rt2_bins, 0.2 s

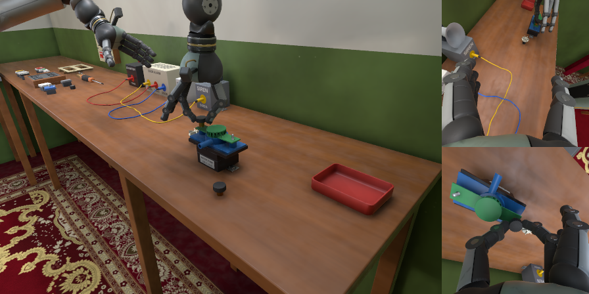R 511 -47 103, -5 7 -100, -67 73 9, 19, tips 0 -19 144, 23 81 144, 0 18 146, -23 85 142. L 486 319 190, 24 -77 -59, -93 -37 9, 126, tips 0 76 145, 23 -74 147, 0 -74 147, -23 -74 147. Base. Camera 198 -604 335, 49 75 -44, 82 -56 -5

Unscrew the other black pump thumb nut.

0 128 129 129 127 128 206 246 128 128 128 128 127 129 128 128 128 128 126 129 128 128 128 128 128 128 0 128 128 128 128 128 128 128 128 128 128 128 128 128 128 128
